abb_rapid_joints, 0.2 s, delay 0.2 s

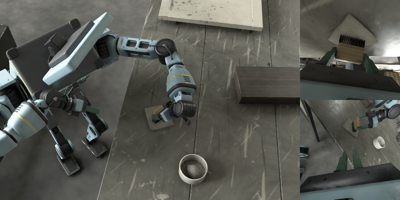R joints 142 38 -79 141 77 -58 -1, 379 11 174, 35 68 -65, 77 18 61, 17. L joints 141 37 -112 72 131 -113 40, 507 282 62, -64 -7 -77, 9 -100 1, 79. Torso joints 260. Camera 1145 -325 1347, -45 38 -80, 63 77 1
T_ROB_R: MoveAbsJ [142.1,37.9,-78.9,140.5,77.2,-57.9,-1.1], vmax, fine, tool0;
T_ROB_R: g_MoveTo 16.9;
T_ROB_L: MoveAbsJ [140.9,37.2,-112.0,71.9,130.7,-113.3,40.0], vmax, fine, tool0;
T_ROB_L: g_MoveTo 79.5;
Set_torso [259.5];

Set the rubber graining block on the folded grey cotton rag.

T_ROB_L: MoveAbsJ [140.8,37.2,-112.0,72.0,130.7,-113.1,40.0], vmax, fine, tool0;
T_ROB_L: g_MoveTo 94.5;
